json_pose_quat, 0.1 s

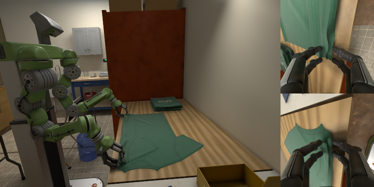R 435 -292 24, 55 -2 -84, -84 0 -55, 25, tips 19 -21 147, 18 21 147, -18 21 146, -18 -20 147. L 442 317 25, 55 0 -84, -84 0 -55, 26, tips 18 21 146, 18 -21 147, -18 -21 146, -18 21 146. Base. Camera 528 -935 533, 5 97 -25, 100 -6 -5
{"right": {"position": [0.435, -0.292, 0.024], "rotation": [0.198, -0.675, 0.680, -0.208], "gripper": 0.025, "thumb": [0.019, -0.021, 0.147], "index": [0.018, 0.021, 0.147], "middle": [-0.018, 0.021, 0.146], "ring": [-0.018, -0.020, 0.147]}, "left": {"position": [0.442, 0.317, 0.025], "rotation": [0.201, -0.676, 0.680, -0.203], "gripper": 0.026, "thumb": [0.018, 0.021, 0.146], "index": [0.018, -0.021, 0.147], "middle": [-0.018, -0.021, 0.146], "ring": [-0.018, 0.021, 0.146]}, "base": [0.000, 0.000, 0.000]}

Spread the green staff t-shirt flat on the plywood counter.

{"right": {"position": [0.435, -0.292, 0.026], "gripper": 0.031, "thumb": [0.019, -0.024, 0.147], "index": [0.018, 0.024, 0.147], "middle": [-0.018, 0.024, 0.146], "ring": [-0.018, -0.024, 0.147]}, "left": {"position": [0.442, 0.317, 0.026], "gripper": 0.032, "thumb": [0.018, 0.025, 0.146], "index": [0.018, -0.024, 0.146], "middle": [-0.018, -0.024, 0.146], "ring": [-0.018, 0.025, 0.146]}}
